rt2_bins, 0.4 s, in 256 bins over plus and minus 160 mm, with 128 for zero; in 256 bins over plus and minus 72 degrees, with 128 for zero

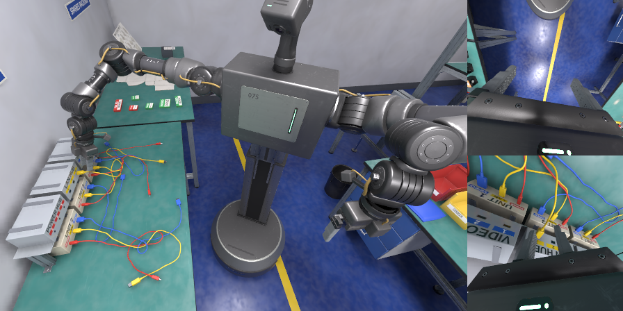R 370 -711 166, 26 -16 -95, 27 96 -9, 36. L 401 292 382, 0 0 -100, -49 87 0, 110. Camera 735 77 883, -67 -22 -71, -35 93 5

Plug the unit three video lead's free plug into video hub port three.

0 119 135 127 118 137 179 172 128 128 128 128 128 128 0
